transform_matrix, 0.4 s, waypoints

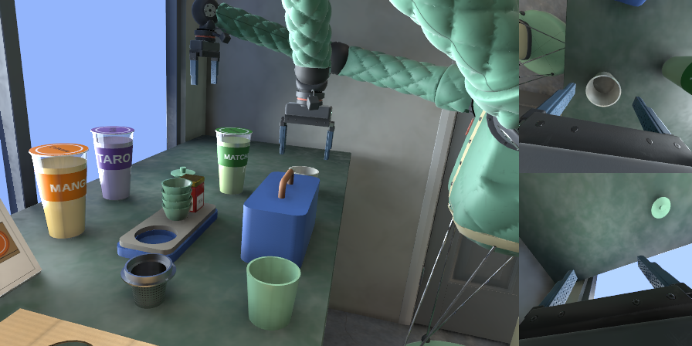R 940 -60 253, 0 0 -100, 0 100 0, 110. L 535 112 111, 0 1 -100, 99 14 0, 104. Camera 285 1015 327, 36 -89 -29, -92 -40 6
right matrix: -1.000 0.000 -0.003 0.940 0.000 1.000 -0.003 -0.060 0.003 -0.003 -1.000 0.253; gripper: 0.110
left matrix: -0.138 0.990 -0.002 0.535 0.990 0.138 0.006 0.112 0.006 -0.001 -1.000 0.111; gripper: 0.104

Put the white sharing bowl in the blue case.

right matrix: -1.000 0.000 -0.001 0.939 0.000 1.000 -0.001 -0.062 0.001 -0.001 -1.000 0.254
left matrix: -0.137 0.991 0.000 0.535 0.991 0.137 -0.001 0.096 -0.001 0.000 -1.000 0.096
